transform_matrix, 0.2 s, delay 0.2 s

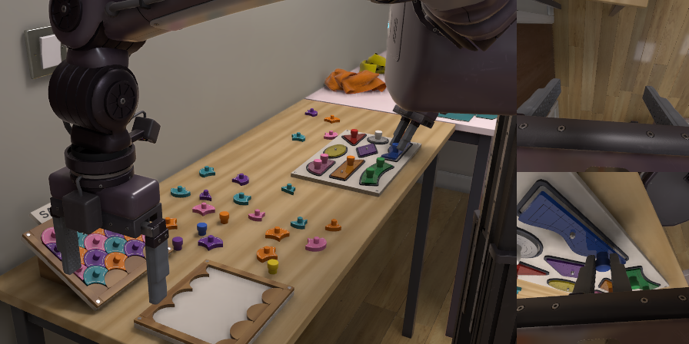R 22 -567 41, 42 29 -86, -57 82 0, 18. L 463 409 235, 0 0 -100, -93 36 0, 110. Base. Camera 251 950 609, 9 -91 -40, -99 -10 1
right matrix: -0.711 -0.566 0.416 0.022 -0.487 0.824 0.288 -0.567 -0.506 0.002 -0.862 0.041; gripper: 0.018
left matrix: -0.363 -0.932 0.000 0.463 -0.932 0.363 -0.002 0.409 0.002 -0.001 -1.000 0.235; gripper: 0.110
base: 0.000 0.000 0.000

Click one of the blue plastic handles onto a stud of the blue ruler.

right matrix: -0.712 -0.566 0.416 0.020 -0.488 0.824 0.288 -0.568 -0.506 0.002 -0.863 0.040; gripper: 0.000
left matrix: -0.363 -0.932 0.000 0.463 -0.932 0.363 -0.003 0.408 0.003 -0.001 -1.000 0.235
